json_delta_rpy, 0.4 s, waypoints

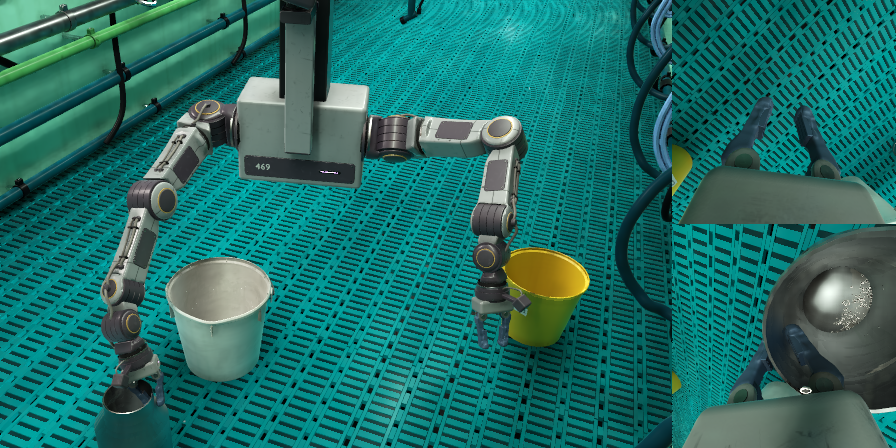R 539 -233 199, 26 38 -89, 32 -90 -30, 4. L 428 452 357, 39 13 -91, 33 -95 0, 25. Base. Camera 1509 184 1286, -84 -5 -53, -9 99 5

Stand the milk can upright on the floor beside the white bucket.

{"right": {"position": {"x": 0.2, "y": -2.1, "z": -3.1}, "rotation": {"roll": -0.1, "pitch": -0.5, "yaw": 0.0}, "grip": 0.56}, "left": {"position": {"x": -0.1, "y": -1.2, "z": -0.1}}, "base": {"forward": -0.1, "left": 0.0, "turn_left": 0.0}}
